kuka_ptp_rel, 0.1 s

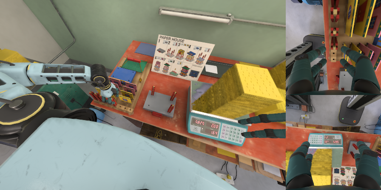R joints 149 83 -120 136 -64 105 133, 302 -281 1196, 0 0 -100, -21 98 0, 112, tips 19 -66 131, 19 66 131, -19 66 131, -19 -66 131. L joints 78 95 -106 138 -111 71 54, 288 323 947, 0 0 -100, 99 12 0, 36, tips 19 26 131, 19 -26 131, -19 -26 131, -19 26 131. Torso joints 797. Base. Head 25 60. Camera 112 29 1481, 45 21 -87, 43 -91 0

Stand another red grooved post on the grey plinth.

L: PTP_REL {A1 -0.76, A2 -0.88, A3 -0.54, A4 -1.00, A5 -0.83, A6 -1.09, A7 0.28}
L: GRIP(18.6)
L: SET_thumb({thumb_x 0.0, thumb_y -8.0, thumb_z 0.0})
L: SET_index({index_x 0.0, index_y 9.0, index_z 0.0})
L: SET_middle({middle_x 0.0, middle_y 8.0, middle_z 0.0})
L: SET_ring({ring_x 0.0, ring_y -9.0, ring_z 0.0})
